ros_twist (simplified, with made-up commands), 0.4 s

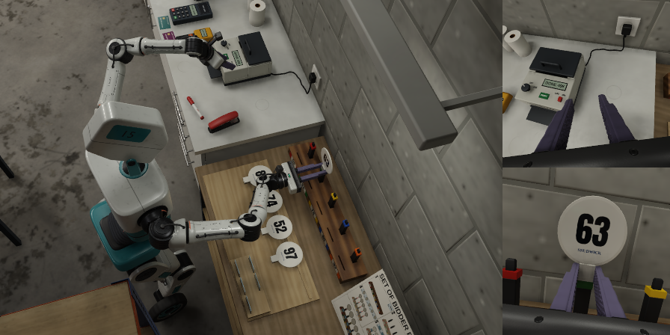R 769 -237 148, 97 -24 3, -24 -97 0, 25. L 615 292 361, 61 8 -79, 13 -99 0, 44. Base. Camera -90 -935 2058, 28 39 -88, 86 -51 4

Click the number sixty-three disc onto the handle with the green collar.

right_twist: {linear: {x: 0.000, y: 0.000, z: 0.053}, angular: {x: 0.00, y: 0.00, z: 0.00}}
right_gripper: {position: 0.000}
left_twist: {linear: {x: 0.000, y: 0.000, z: 0.000}, angular: {x: 0.00, y: 0.00, z: 0.00}}
left_gripper: {position: 0.044}
cmd_vel: {linear: {x: 0.000, y: 0.000}, angular: {z: 0.000}}
